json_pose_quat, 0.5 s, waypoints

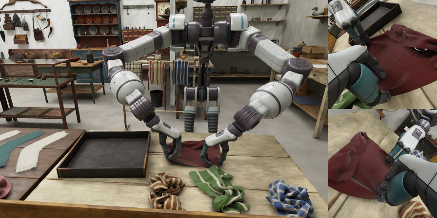R 722 -183 850, 8 0 -100, -4 100 -1, 0, tips 19 48 154, 29 63 155, 6 63 154. L 713 19 821, 1 1 -100, -4 100 1, 32, tips 21 -30 154, 30 -83 155, 6 -82 154. Base. Camera 1575 -107 1402, -93 -11 -36, -11 99 -2
{"right": {"position": [0.722, -0.183, 0.850], "rotation": [0.039, -0.020, 0.999, -0.003], "gripper": 0.000, "thumb": [0.019, 0.048, 0.154], "index": [0.029, 0.063, 0.155], "middle": [0.006, 0.063, 0.154]}, "left": {"position": [0.713, 0.019, 0.821], "rotation": [0.004, -0.018, 1.000, 0.003], "gripper": 0.032, "thumb": [0.021, -0.030, 0.154], "index": [0.030, -0.083, 0.155], "middle": [0.006, -0.082, 0.154]}, "base": [0.000, 0.000, 0.000]}

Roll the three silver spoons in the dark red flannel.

{"right": {"thumb": [0.023, 0.071, 0.147], "index": [0.029, 0.049, 0.150], "middle": [0.006, 0.056, 0.151]}, "left": {"position": [0.712, 0.016, 0.817], "rotation": [0.003, -0.018, 1.000, 0.001], "gripper": 0.016, "thumb": [0.021, -0.039, 0.153], "index": [0.030, -0.075, 0.155], "middle": [0.006, -0.073, 0.154]}}
